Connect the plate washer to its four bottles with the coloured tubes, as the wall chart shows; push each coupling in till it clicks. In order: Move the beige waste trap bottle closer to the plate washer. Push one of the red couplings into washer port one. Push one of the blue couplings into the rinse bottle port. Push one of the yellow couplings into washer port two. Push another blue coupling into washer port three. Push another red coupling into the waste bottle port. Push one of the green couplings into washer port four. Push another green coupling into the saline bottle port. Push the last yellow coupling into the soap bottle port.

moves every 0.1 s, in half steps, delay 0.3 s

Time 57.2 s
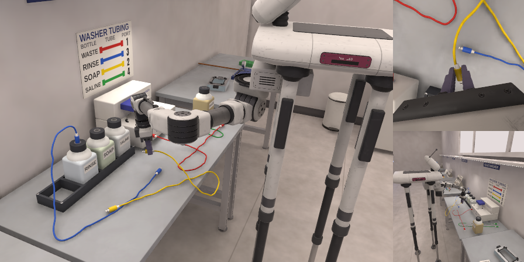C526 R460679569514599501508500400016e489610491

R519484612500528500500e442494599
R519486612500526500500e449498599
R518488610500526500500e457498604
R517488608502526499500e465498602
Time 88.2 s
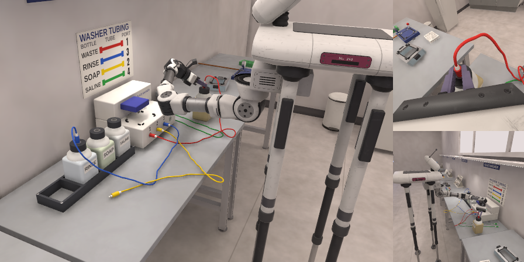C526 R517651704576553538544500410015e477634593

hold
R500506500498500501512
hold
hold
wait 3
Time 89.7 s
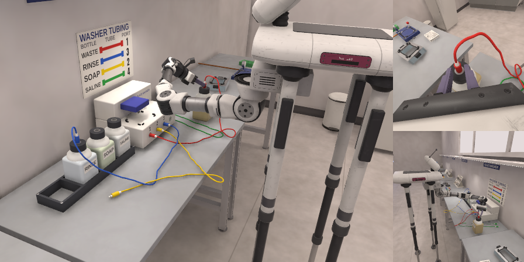C526 R513647701576553537544500410027e475632591

R491420496
R497420499
R501436502
R501458502
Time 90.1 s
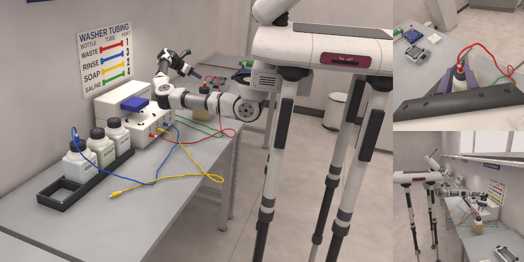C526 R508633699576554537544500410027e474623591

R501476502
R500490500
hold
hold
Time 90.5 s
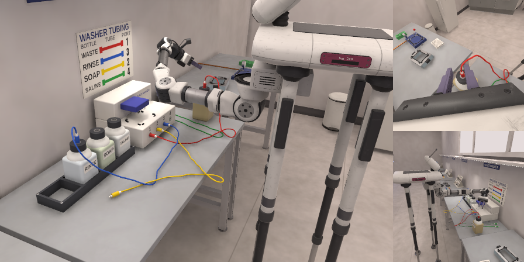C526 R509623700576554537544500410027e475618592

hold
B499497500
B498490500
B498483500
B497476500
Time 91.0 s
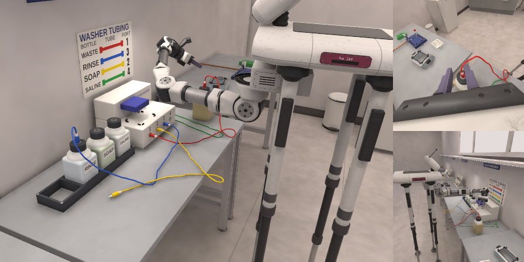C526 R509623700576553537544500410027e475618593

B496470500
B495465500
B495462500
B494460500
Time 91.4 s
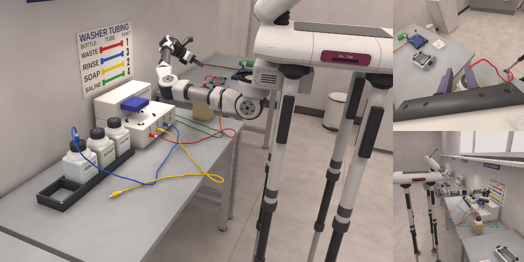C526 R512623708576553537544500410027e478618601

B494459500
B494459500
B495461500
B495464500
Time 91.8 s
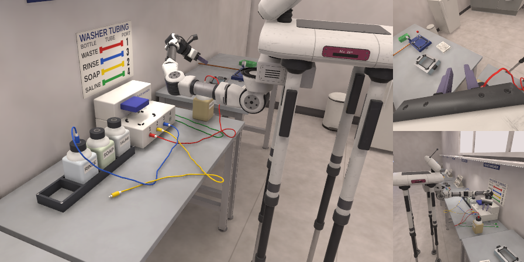C526 R519623724576553537544500410027e485618617

B496468500
B496474500
B497480500
B498487500
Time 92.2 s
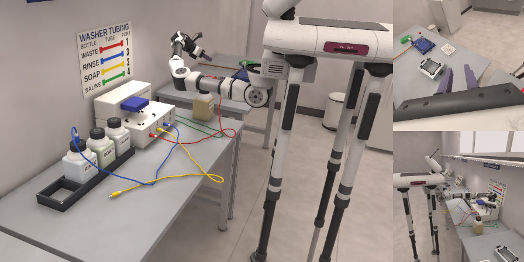C526 R524623739576554537544500410027e490618632

B500494500
hold
hold
hold
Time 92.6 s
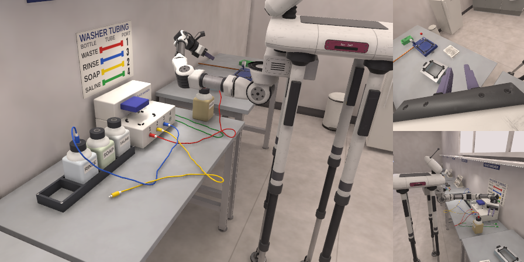C526 R527623745576554537544500410027e493618637

hold
hold
hold
hold
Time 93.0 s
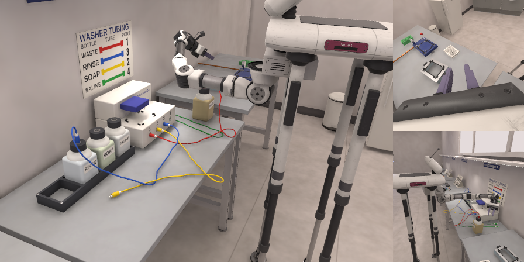C526 R527623744576553537544500410027e493618637

E513500
E536501
E556501
E559501
E542501
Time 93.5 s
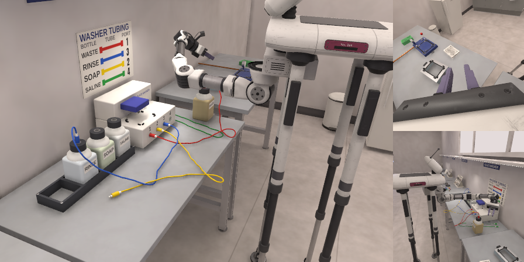C526 R527623744576553537544500410027e493618637

hold
hold
hold
hold
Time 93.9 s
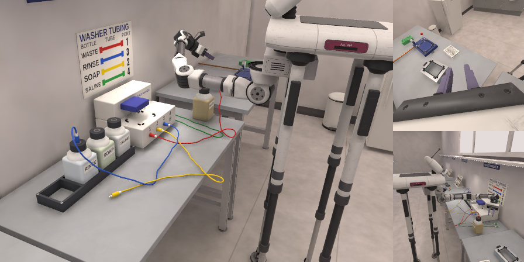C526 R527623744576553537544500410027e493618637

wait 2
R502506493499502502500
R505514482497504505500
R509526466495510512500
R512538453494514516503
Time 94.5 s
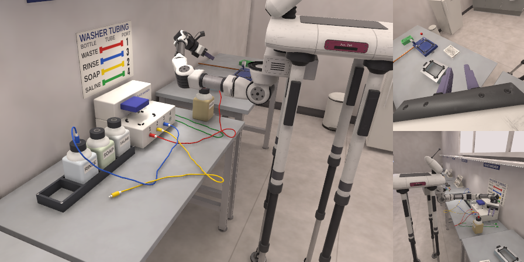C526 R527623744576554537544500410027e493618637

R511548441491518521500
R502556433490520524500
R484556436491522527500e489490476
R464554446493524527500e490480480
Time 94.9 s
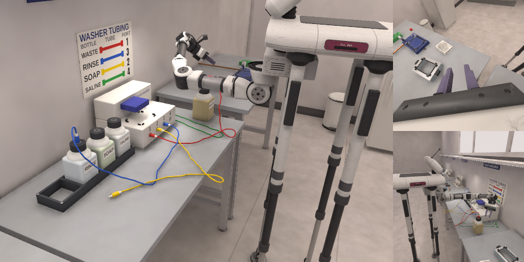C526 R529631735572564527535500406027e490619632

R440550456493524529500e495482489
R421548464494522529500e499482496
R412544468495522528500
R408542469496524530503
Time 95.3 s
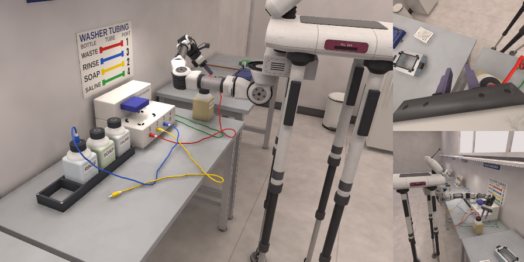C526 R520643722559580511517500402030e489617628

R409544471498524530500
R410544473500522529500
R407544478500522531500e498486494
R406542485502522531500e499482498
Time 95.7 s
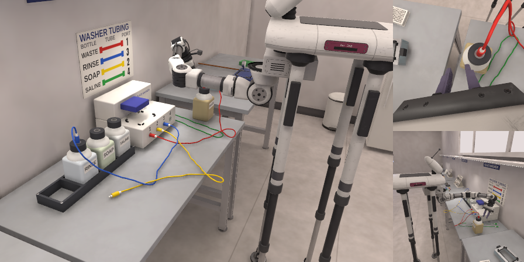C526 R503651716545589501503500400030e488614627

R407542495504522530500
R405544502504522530500
R405542508506522529500
R406542512508522529500e503500512
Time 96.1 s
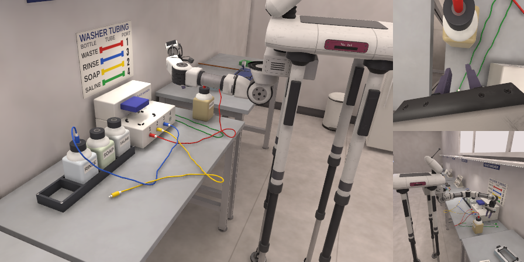C526 R484661712525597497487500401033e488612627

R406542512508522529500
R406542514510522528500
R411544515512522528500
R414542513511522526500
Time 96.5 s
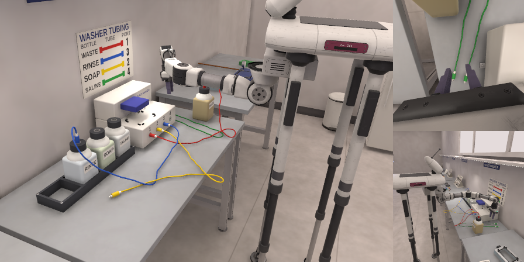C526 R463669714504600499471500404033e489613629

R428538512510518522500e498512501
R447534511509512516500
R469526507505506511500
R487518504504504505500
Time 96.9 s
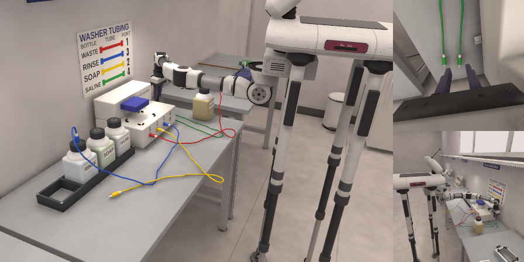C526 R446678716487599506456500410033e489617630

R496508501
hold
R501500502
hold
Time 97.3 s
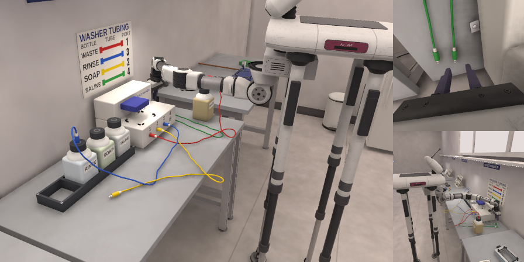C526 R441682717482598509453500412033e489619630

hold
hold
R504514501500496500500
R509532502500494500500
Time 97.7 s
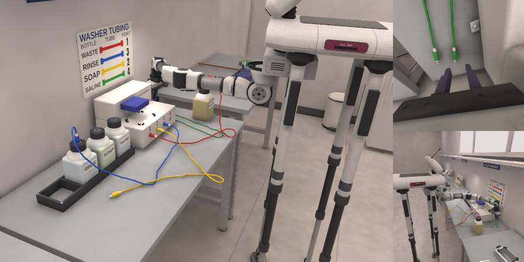C526 R441682717482598509453500412033e489619630

R514552504500492500500
R516564504500490500500
R513562503500492500500
R505550503500496500500
R501532502500498500500
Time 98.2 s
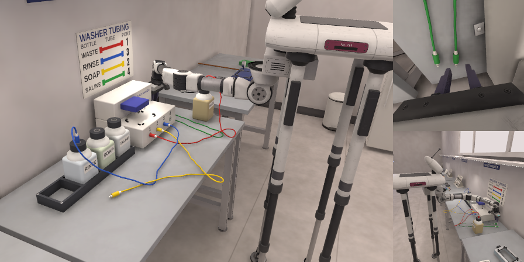C526 R443690718482598508457500410033e490624630

R500522500e502504506
R498510501
hold
hold
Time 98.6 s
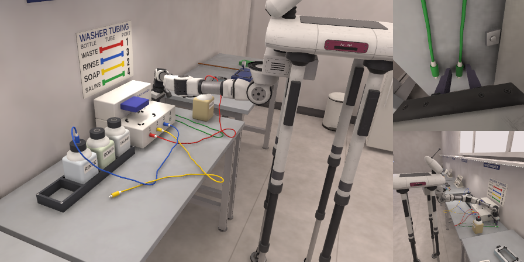C526 R445699718482598508460500408033e491628632

R500502500500500500467
hold
hold
hold
hold
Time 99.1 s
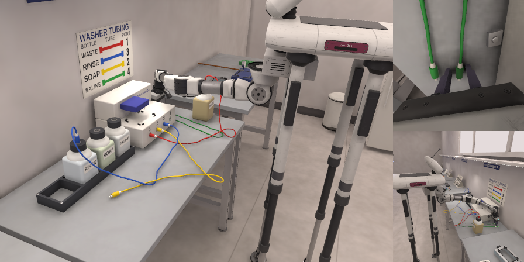C526 R444700718482598508460500408034e491627632

hold
hold
hold
R500496500
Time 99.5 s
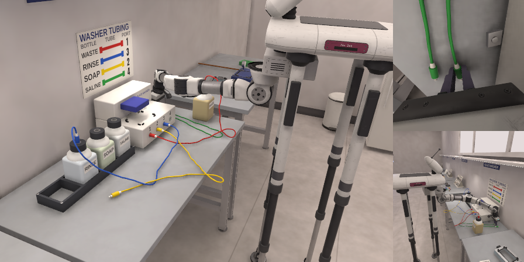C526 R444700718482598508460500408016e491627632

R500486500
R498466501
R500446500
R500424500498500501500
R499408498494500502500e499448498
R499398498494500502500e501442504
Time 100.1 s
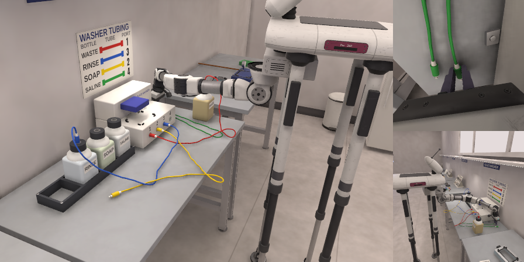C526 R444695718482598508460500408016e490625631

R501394498493500504500e504440507
R505400488493500504500e501444498
R516416475492500502500e497452480
R526438453492500502500
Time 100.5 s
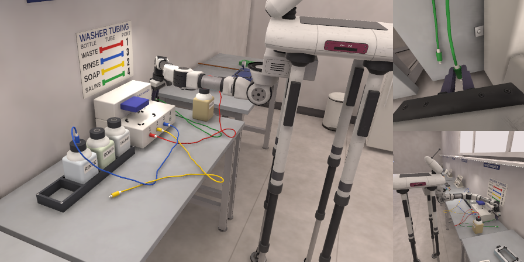C526 R444676718480598505460497408016e490613631

R538462435492498502500
R550482420492498502500
R558496409492500502500e482480405
R562500404492500502500e487480408
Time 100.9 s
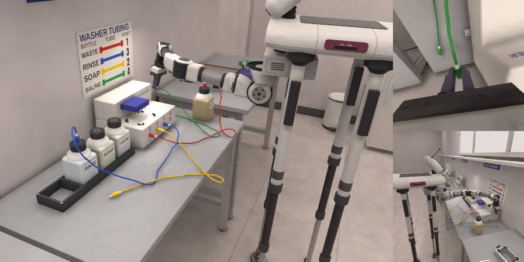C526 R449659711477597500460491409016e488604622

R564502401492500500500e493480415
R562502404492500500500e498482418
R562502404492500500500e502482418
R560504404492500502500e506484426
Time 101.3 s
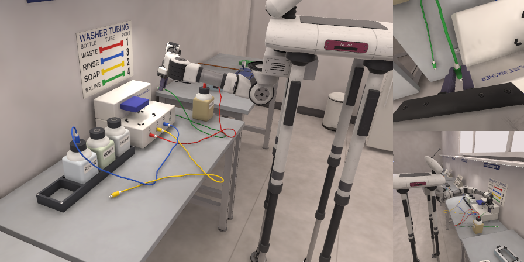C526 R461658692475597495461485409016e485600603

R558510409492498502500e508490431
R549526424492498500500e506500448
R540544441492500500500e504506462
R524564460492500502500
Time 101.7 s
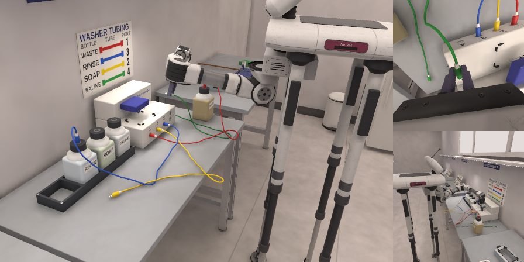C526 R474658672472596490461480410016e486597586

R513576478
R503580489498500501500
R498576494498500501500
R499562496e495528504
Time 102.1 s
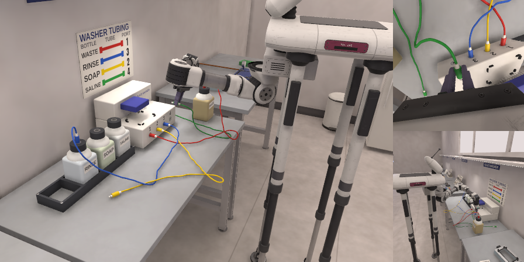C526 R481669661471595485462474411016e486601581

R499550496e497518505
R499532496
R499520498
hold
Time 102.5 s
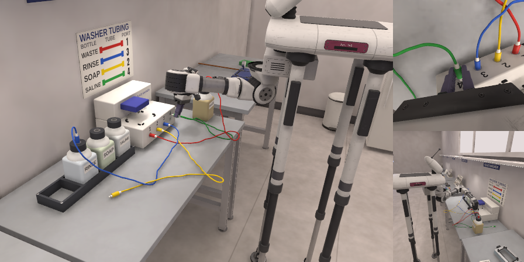C526 R481683660471594484462473411016e485607583

R500504500
R500500500
hold
hold
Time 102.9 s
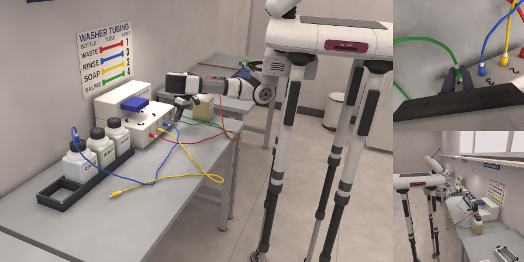C526 R480687659471594484462473411016e485609583

hold
hold
R499502504
R498504509500502500500
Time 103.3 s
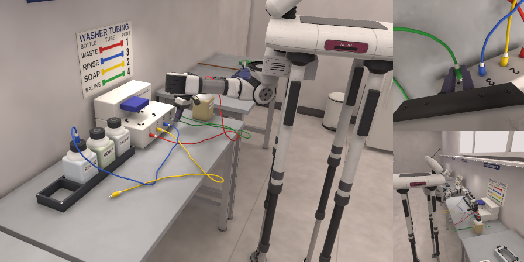C526 R480687659471594484462473411016e485609583

R497506511
R496504514
R493502512
R491502507
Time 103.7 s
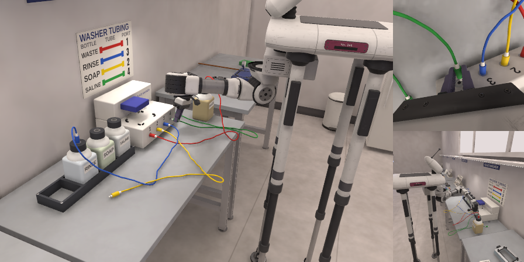C526 R480688660471594484462473412016e484609584

R487500506
R483500507
R480500510
R476500511500500500500
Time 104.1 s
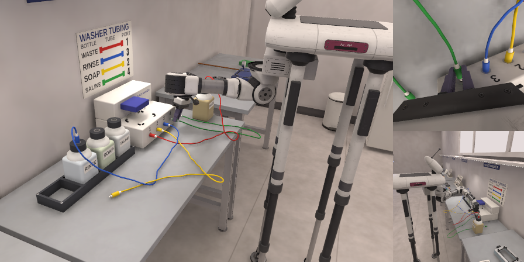C526 R478688662471594484462473412016e484610585

R478500510
R477500508
R485500506
hold
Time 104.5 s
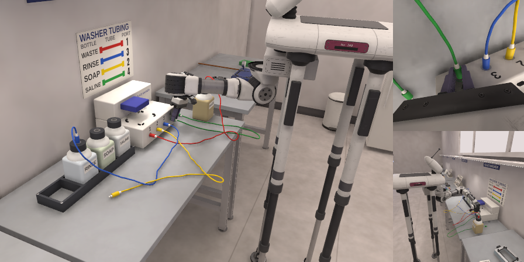C526 R476688664472595483461473412016e484611587

R491500505
R496500501
R498500501
hold
hold
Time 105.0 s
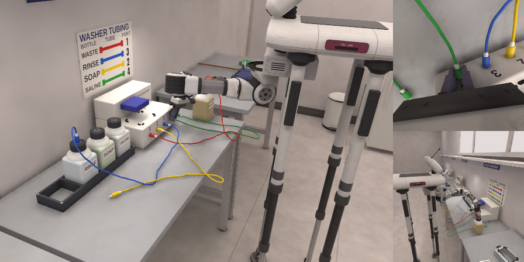C526 R475688664472595483462473412016e484611586

hold
hold
R496500501501500502512
hold
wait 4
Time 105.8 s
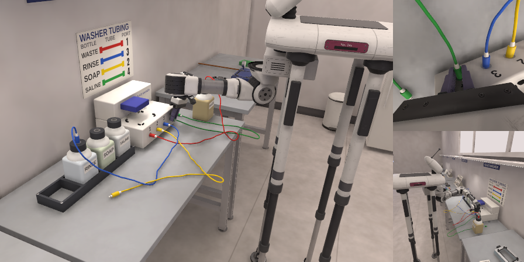C526 R475688664471594484462473412021e484611586

R502496499
R504492501e501490502
R507482502e501484504
R512472505e501484504
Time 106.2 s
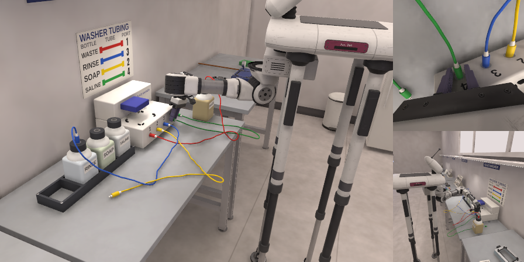C526 R475688664471594484462473412028e484611586

R515460508500502500500e502482506
R516450512e502474508
R515448525504504499500e502476514
R514452544508508498500e501480518
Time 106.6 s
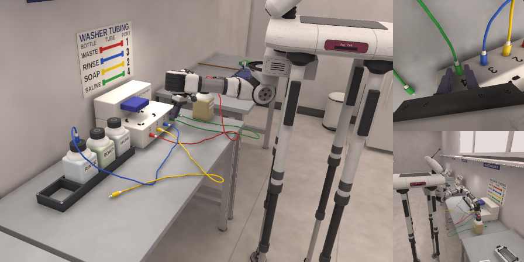C526 R477682665471594484461473412028e484607587

R508462566510514497503e499490534
R504474588513520496500e498500544
R502484603517522495504
R502494610517524495500
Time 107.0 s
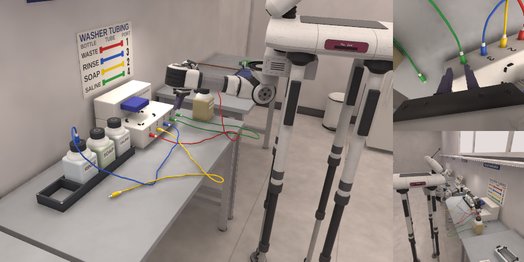C526 R480672674471595490456478413028e484603591

R500508606517524495500
R501524591519524495500e500534544
R500536568517520495500e500532521
R500542544513516496500
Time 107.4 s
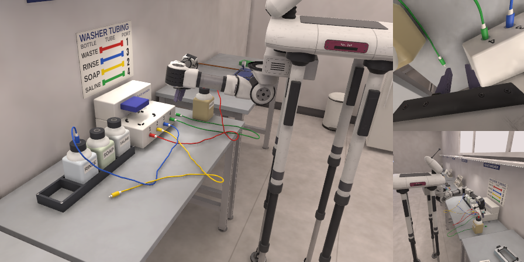C526 R480671696474596506441489420032e484608603

R500540523510510497500
R501530510506506498500
R501518502
R500508500
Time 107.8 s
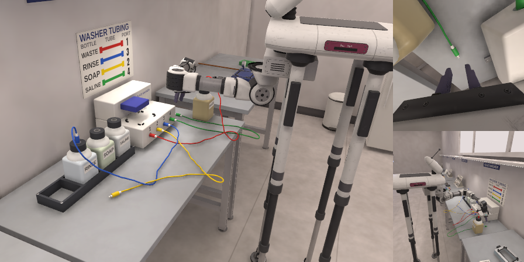C526 R480679706479596518432499427032e484614606

hold
hold
hold
hold
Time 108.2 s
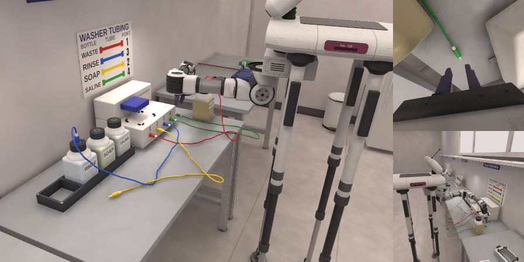C526 R480681707479596519431500428032e484616606

R501516498
R503534495
R504556493499502498500e501526498
R506568492e501532496
R505564495e501530498
R501552498e502526506
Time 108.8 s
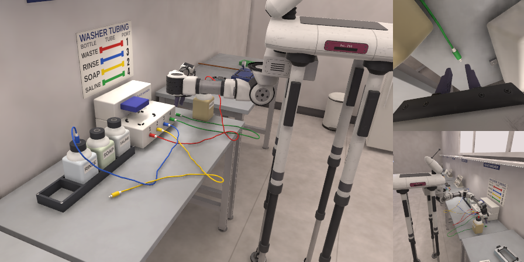C526 R481686706479596519431500428032e484620606

R499530502
R499522502
R498512501
R500504500
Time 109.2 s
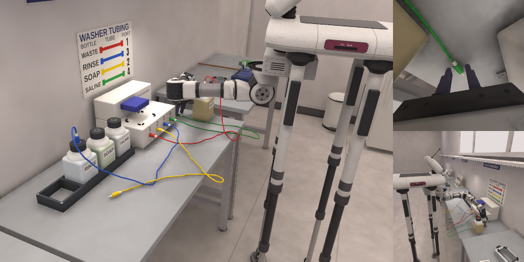C526 R481698705480596519430500428032e484625606

hold
R500504500500500500468
hold
hold
hold
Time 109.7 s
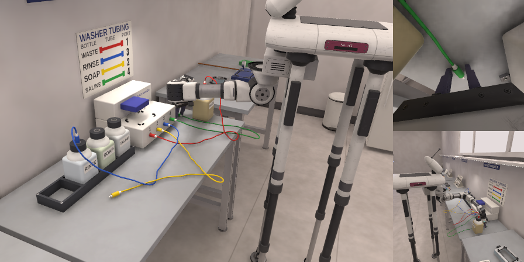C526 R481700706480596519430500428032e484626606

hold
hold
hold
hold
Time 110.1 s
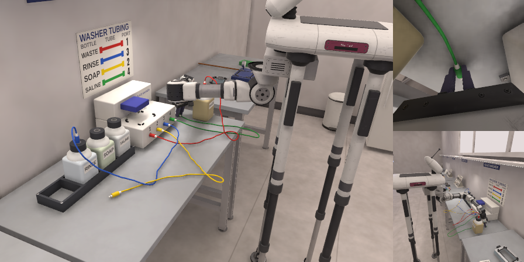C526 R481700706480596519430500428016e484626606

R500496500
R500488500
R498470499499498498500
R496454495497494497500
R494440487495490495500e498464492
R492432479494484493500e497460490
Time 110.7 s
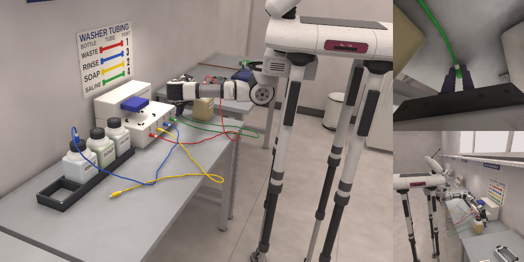C526 R481697705480596519431500428016e484624606

R488428470491476490500e497460490
R486432464487470485500
R484428465489468482500
R484430465489468484500e501468487
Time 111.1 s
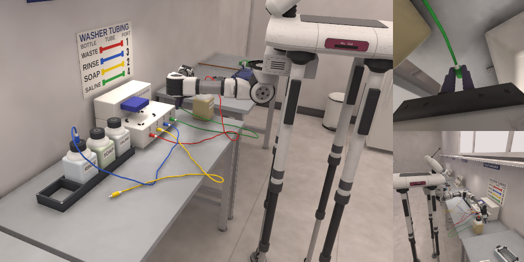C526 R479684701483598513440500420016e483617604

R483430463491468484500e501464489
R483430463491468482500e502466485
R486430464493468481500e502472485
R486430466495468481500e502474485
